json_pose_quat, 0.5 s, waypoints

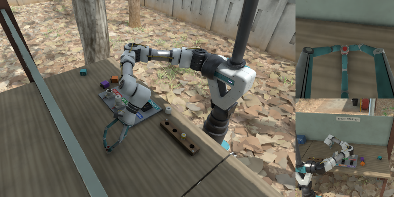R 736 -123 41, 69 8 -72, -26 -90 -35, 20, tips 0 -17 199, 14 9 199, -14 8 198. Base. Camera 897 378 775, -46 -60 -65, -80 60 1
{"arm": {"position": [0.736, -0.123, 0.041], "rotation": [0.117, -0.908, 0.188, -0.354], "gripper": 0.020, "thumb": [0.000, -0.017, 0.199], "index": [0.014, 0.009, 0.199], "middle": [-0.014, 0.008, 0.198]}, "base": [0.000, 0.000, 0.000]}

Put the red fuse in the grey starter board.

{"arm": {"position": [0.719, -0.153, 0.071], "rotation": [0.113, -0.909, 0.202, -0.346], "gripper": 0.002, "thumb": [0.000, 0.005, 0.191], "index": [-0.012, -0.009, 0.187], "middle": [0.009, -0.004, 0.190]}}
